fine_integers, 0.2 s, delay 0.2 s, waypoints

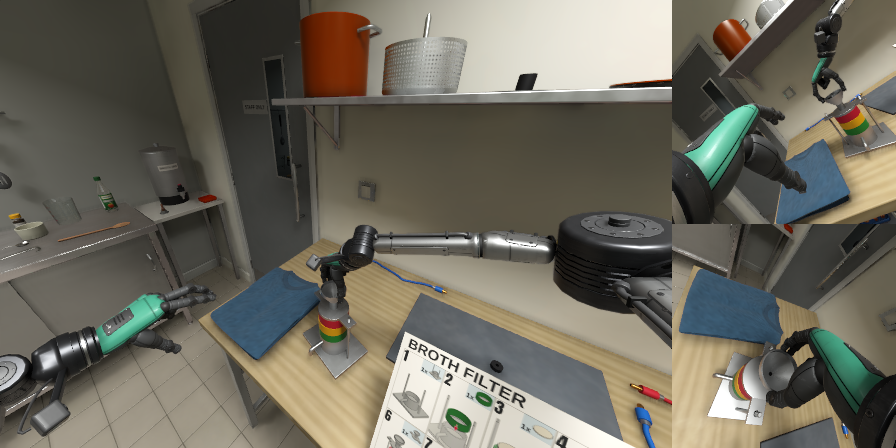R 556 -60 242, -1 2 -100, 95 33 -1, 70, tips 15 4 124, 23 90 126, 6 88 126, -10 43 56, -22 42 50. L 448 249 285, 48 -47 -74, -52 53 -67, 96, tips 15 12 123, 24 -105 124, 6 -106 125, -10 -40 66, -21 -39 60. Base. Camera 91 -11 683, 88 -11 -46, -12 -99 0
55568,-6039,24190,-18107,-25416,-124,6954,1493,437,12431,2301,8969,12553,620,8813,12551,-1026,4295,5555,-2185,4222,5039,44842,24942,28490,-10287,24908,-9559,9600,1506,1229,12299,2375,-10540,12434,593,-10614,12531,-974,-3982,6609,-2088,-3889,5951,0,0,0

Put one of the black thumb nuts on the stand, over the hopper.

55614,-6085,24067,-18104,-25409,-98,8861,1484,-445,12441,2412,9829,12567,622,9772,12560,-1020,4049,6356,-2204,3979,5575,44924,24946,28528,-10323,24895,-9668,9600,1505,1196,12310,2312,-10563,12425,599,-10616,12531,-978,-3991,6581,-2063,-3889,5950,3,-4,1
